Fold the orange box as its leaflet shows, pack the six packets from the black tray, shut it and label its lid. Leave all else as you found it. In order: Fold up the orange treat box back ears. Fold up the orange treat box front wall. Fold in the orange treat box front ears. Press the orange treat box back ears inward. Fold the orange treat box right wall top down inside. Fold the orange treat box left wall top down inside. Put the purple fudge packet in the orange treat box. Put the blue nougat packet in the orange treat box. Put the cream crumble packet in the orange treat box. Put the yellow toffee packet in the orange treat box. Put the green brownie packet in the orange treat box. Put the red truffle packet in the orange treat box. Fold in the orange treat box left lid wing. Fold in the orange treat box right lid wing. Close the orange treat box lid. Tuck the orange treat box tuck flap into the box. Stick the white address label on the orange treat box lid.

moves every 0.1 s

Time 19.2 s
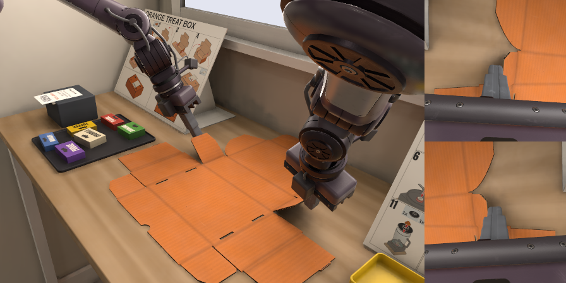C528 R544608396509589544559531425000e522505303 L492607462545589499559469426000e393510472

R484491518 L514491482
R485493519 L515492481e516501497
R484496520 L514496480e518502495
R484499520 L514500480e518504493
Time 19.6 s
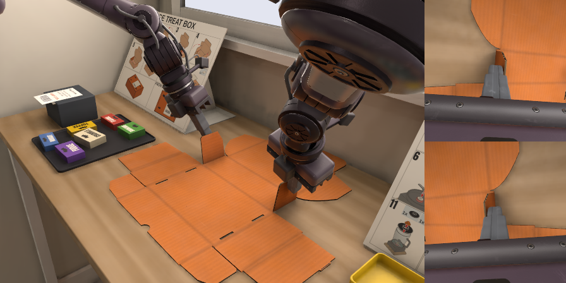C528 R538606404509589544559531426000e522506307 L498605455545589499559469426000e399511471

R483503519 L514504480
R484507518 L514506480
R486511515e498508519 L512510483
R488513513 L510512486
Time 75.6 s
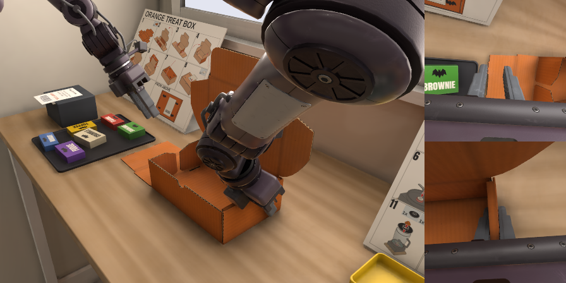C528 R526615399541584535565500424010e521510313 L462600474551586493559459431024e370489479

R501499498504500502500 L501514499
R500499499505500503500 L501517498
R500499499505500503500 L500517498
R500499499505500503500 L500515498e513507500
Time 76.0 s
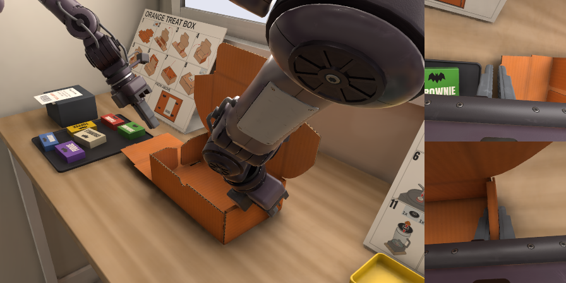C528 R527615399537583541564508424010e521509310 L463608474551586493559459431000e374493479

R500499499505500503500 L501511497
R500500499504500503500 L504506495
L505502492
L505500491
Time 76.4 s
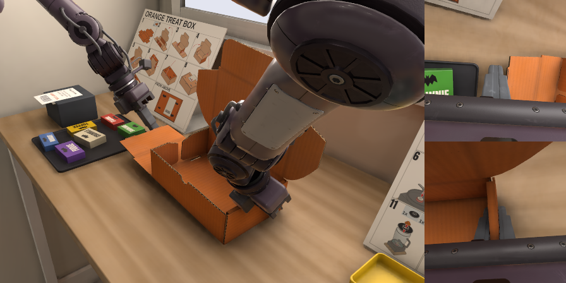C528 R527615399534583544564513424010e521509308 L465610472551586493559459431000e377495479

L505498492
L503493495
R499499499500500499500 L502488497
R499499500499499497500 L503485495
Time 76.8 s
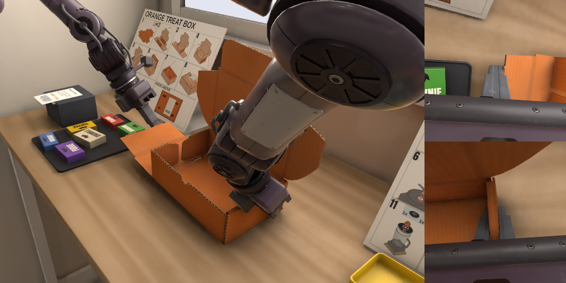C528 R527615399535583543564512424010e521509308 L466607470551586493559459431000e377494479

R499499501497499496500 L504482493
R499500501496500496500e501501511 L508480490
R499500501496500496500 L510481488
R499500501497500496500 L513483485
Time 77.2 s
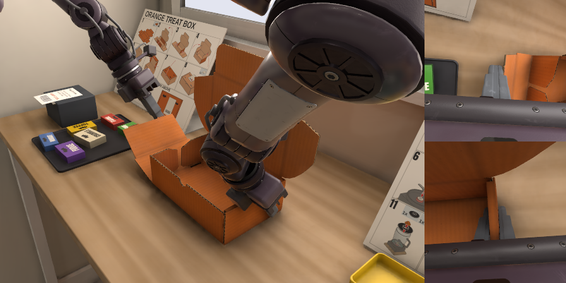C528 R527615399540584537565503424010e521509311 L470599466551586493559459430000e376491479

R499500500497500496500 L513485483
R498500500 L508491488
hold
hold
L500499498500500500500
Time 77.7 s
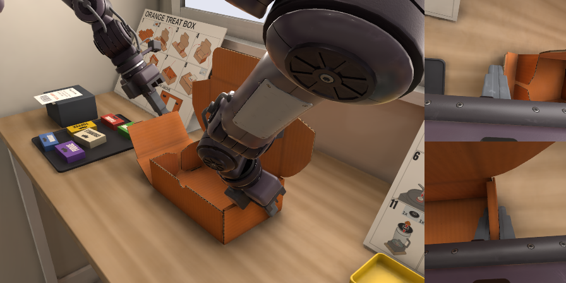C528 R527615399542584535564500424010e521510313 L473596463551586493559459431000e377491480

hold
L502498497500500500540
R499500500 L508493489500500500540
R499501500 L515488481500500500540e515500501
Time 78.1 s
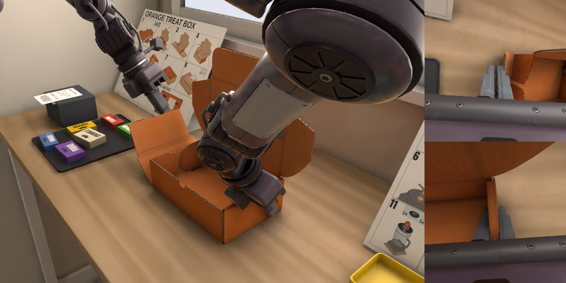C528 R527615399542584535565500424010e521510313 L475594460551586493559459431010e378491480

R499502500 L515496480500500500540e520503500
L513508484500500500531e520509498
R499502500 L512515484e521512497
L514513483e522512496
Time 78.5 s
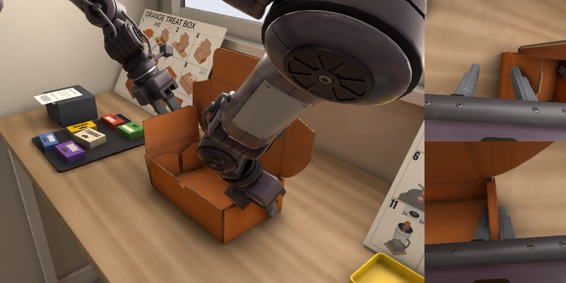C528 R527615399542584535564500424010e521510313 L481596453551586493559459431048e386493479

L515509480e522511495
L517505478501500500500e523511494
L517503479502500501500e525509494
L517502479503500502500
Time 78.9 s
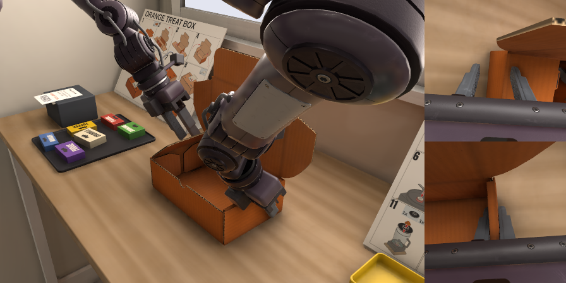C528 R527615399542584534564499423010e521510313 L488600445550587496560462430047e395498477

L516500479505500503500
L512502483508500504500
L506505490512499505500
L502507496515498506500
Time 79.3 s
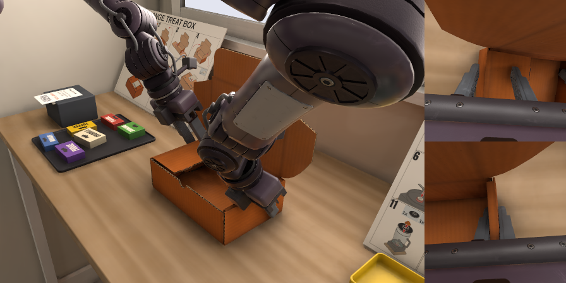C528 R527615399542584535564500423010e521510313 L493601439544589509563476426048e406500474

L500508499516499505500e528506486
L499509500515499504500e526507485
L499511500514499503500
L499513500512499501500
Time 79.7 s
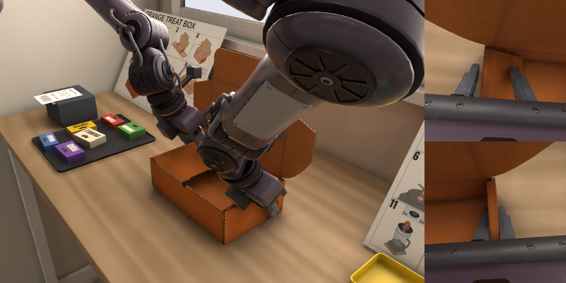C528 R527615399542584535564500423010e521510313 L493604439540588526565493424048e417504468

L498515500509500499500
L498515501507500498500
L498509502
hold
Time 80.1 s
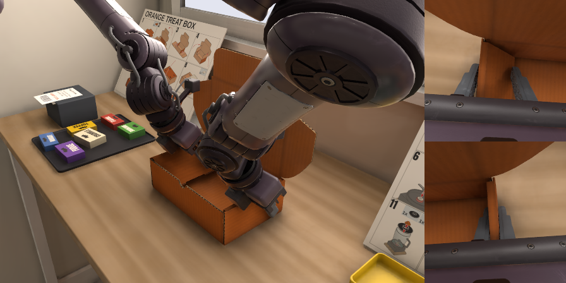C528 R527615399542584535564500423010e521510313 L493610438541584535565500424048e420507464

L498500502
hold
hold
hold
L499501502501500500460
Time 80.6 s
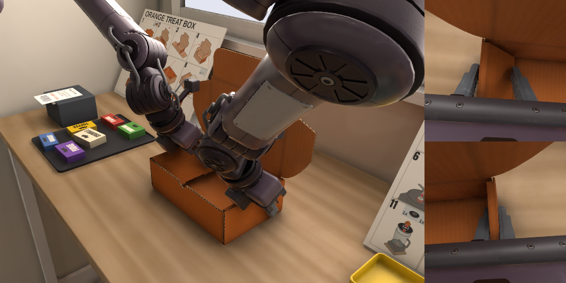C528 R527615399542584535565500424010e521510313 L493610438541584535565500424048e420507464

L499501502501501500500
L498501503
L496500504
L495500505
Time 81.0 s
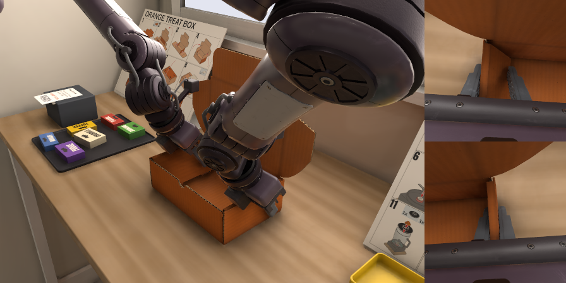C528 R527615399541584535565500424010e521510313 L492610440541584536564501424030e419507465

L497499502
L498499501500500500500
L498499501
L498498501
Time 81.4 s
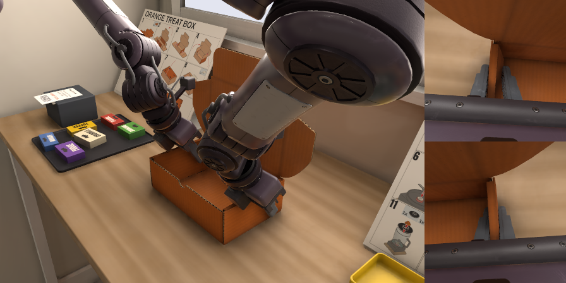C528 R527615399542584535565500424010e521510313 L491610441543584534564498424019e418506466

L498498501
L499497500
L499497500e504498499
hold
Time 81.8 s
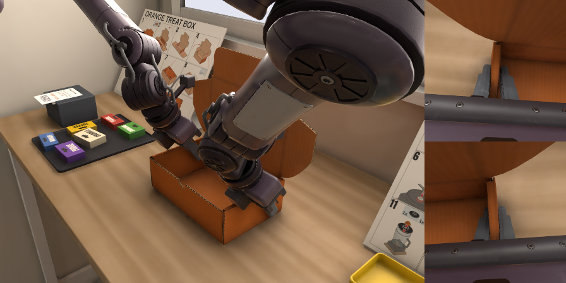C528 R527615399541584535565500424010e521510313 L491609441542584535565499424014e418505467

L499498500501500501495
hold
hold
hold
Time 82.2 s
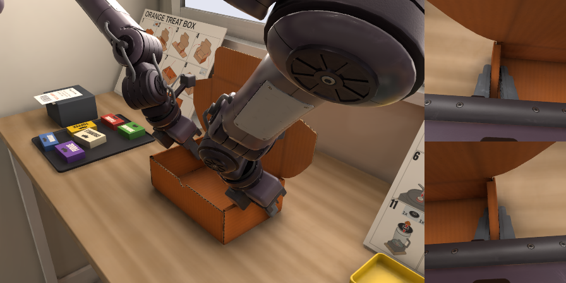C528 R527615399541584536565501424010e521510313 L491608441542584535565500424013e418505466

hold
hold
L499498500
L499497500
hold
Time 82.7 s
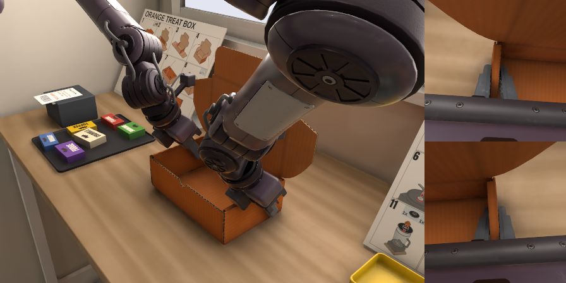C528 R527615399541584536565501424010e521510313 L491608442542584535565500424012e418505467

L499498500500500500504
hold
hold
hold
hold
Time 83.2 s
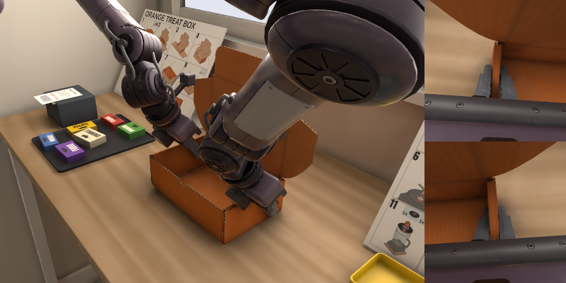C528 R527615399541584536565501424010e521510312 L491608442542584535565500424011e418505467

hold
L500505499
L500510499
L499512499
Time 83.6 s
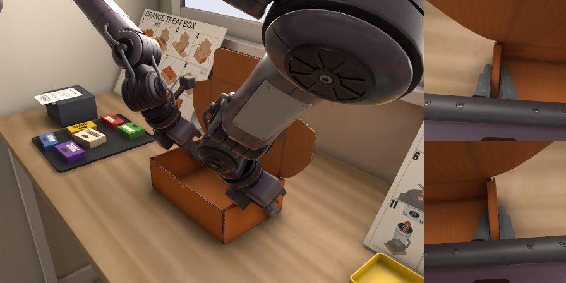C528 R527615399542584535564500424010e521510313 L491610442542584535564500424011e418505466

L499513499
L499516499
L499518499
L499515499
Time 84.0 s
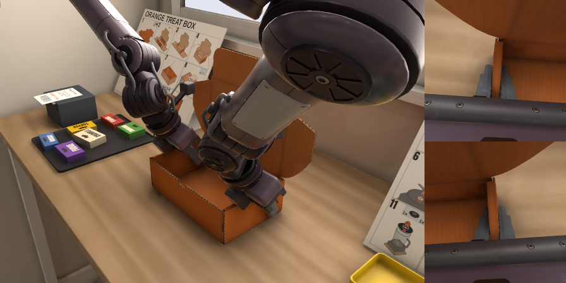C528 R527615399542584535564500423010e521510313 L491613442542583536564500424009e419507465

L499511498
hold
hold
hold
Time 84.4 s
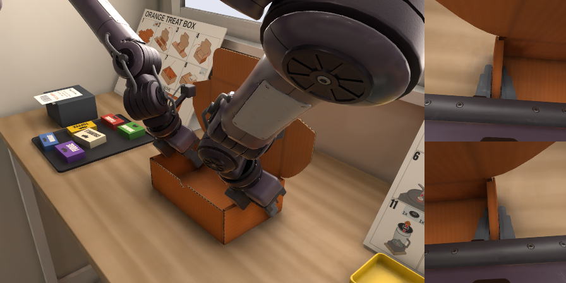C528 R527615399542584535564500423010e521510313 L491614442542584536565500424009e419507464

L499506498501500501526
L498508499503500502500
L497508500504500504500e509505491
L496509501505500505500
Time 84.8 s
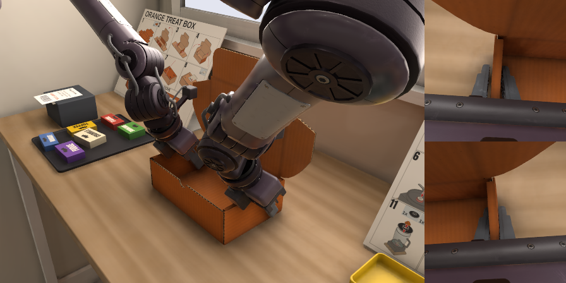C528 R527615399542584535564500423010e521510313 L491615442540584537564504423017e420508463

L497509501506499504500
L497509501505499503500
hold
hold
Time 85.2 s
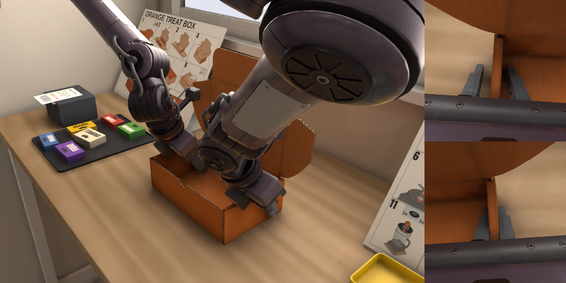C528 R527615399542584535564500423010e521510313 L490615443535584540563510423035e421509462

hold
R498502500501499500537 L500504499501499497512
L501499498499499496500
R500500499500500499500 L501496498498499495500
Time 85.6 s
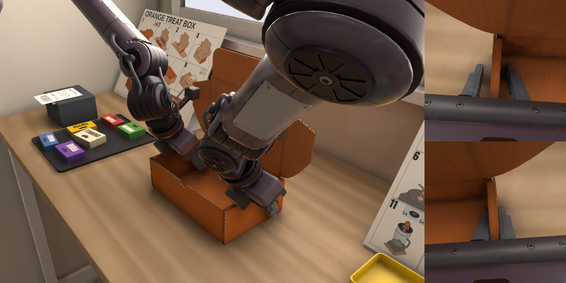C528 R527615399541584535565500424018e521510313 L491615442538585538563506423035e421509463

R501497498 L500492498497499495500
R501494498 L497483497496499498500
R499491498 L493473494495499502500e491490510
R496484497499500502500 L488461490493500506500e491487511
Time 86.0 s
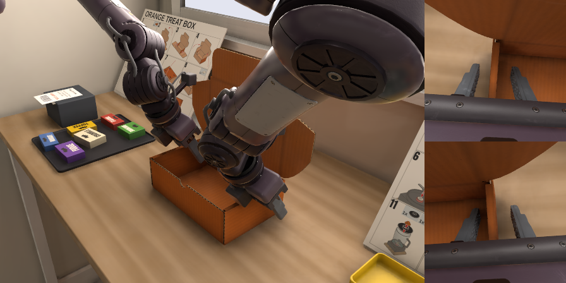C528 R527612398542584535565499424047e521509311 L489606440537587532564500423047e417505467

R493476495497500505500 L483455491493502509500e489487512
R489463491494500507500 L474468505496510508500e476481520
R487453488493498508500 L464487521499519505500e461474525
R495452485499486503500 L458495528500523504500e452472524
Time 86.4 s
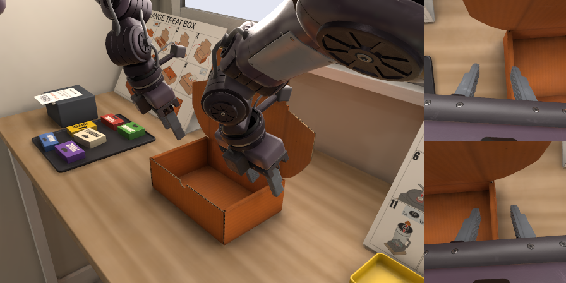C528 R523595394532590531568501427047e523504306 L477594444533592520548502412047e406496475

R504457483507473497500 L457497527500525503500e449473518
R508460481511467494500 L456498520500527503500
R509459482513466493500 L454499514500528503500
R511458486513466494500 L452502510501529504500
